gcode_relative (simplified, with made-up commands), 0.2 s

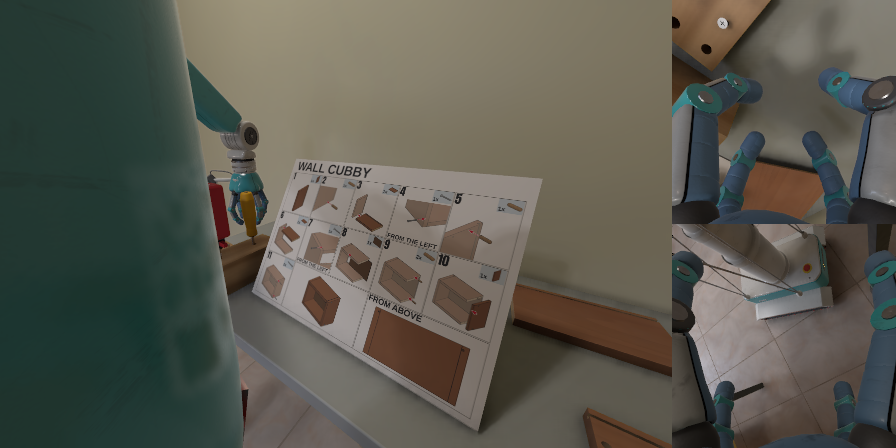R 352 -417 94, -29 63 -72, 37 -62 -69, 126, tips 0 -72 123, 72 0 123, 0 72 123, -72 0 123. L 240 745 98, 0 1 -100, -34 94 1, 57, tips 0 40 124, 29 0 123, 0 -31 124, -30 0 123. Base. Head 59 21. Camera 123 80 316, 48 81 -35, 86 -51 0

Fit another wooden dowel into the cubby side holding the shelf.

T2 G91 G1 X-13.5 Y1.5 Z-0.1 A0.0 B0.0 C7.7 S34.9
T2 M100 (thumb) 0.0 -7.6 0.0
T2 M100 (index) -3.9 0.0 0.0
T2 M100 (middle) 0.0 6.8 0.1
T2 M100 (ring) 6.8 0.0 0.1
